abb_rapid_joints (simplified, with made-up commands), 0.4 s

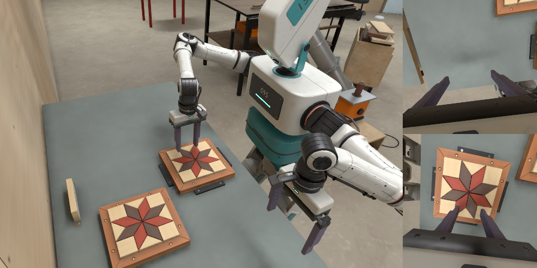R joints 108 21 -100 100 -75 84 -20, 426 -52 933, 0 0 -100, 99 10 0, 64. L joints 126 87 -97 112 -77 115 32, 329 440 1027, 0 0 -100, 7 -100 0, 128. Torso joints 308. Base. Camera 726 740 1657, -32 -72 -62, -92 38 4
T_ROB_R: MoveAbsJ [107.7,21.5,-100.5,99.7,-74.6,83.7,-19.9], v10, fine, tool0;
T_ROB_R: g_MoveTo 63.8;
T_ROB_L: MoveAbsJ [125.7,86.7,-97.2,111.9,-76.6,115.3,32.0], v10, fine, tool0;
T_ROB_L: g_MoveTo 127.5;
Set_torso [308.4];
Set_base [0.0,0.0,0.0];

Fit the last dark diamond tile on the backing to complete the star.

T_ROB_R: MoveAbsJ [114.8,35.6,-92.5,111.9,-67.1,93.6,-42.0], v300, fine, tool0;
T_ROB_R: g_MoveTo 126.4;
T_ROB_L: MoveAbsJ [125.7,86.7,-97.2,111.8,-76.5,115.3,32.1], v10, fine, tool0;
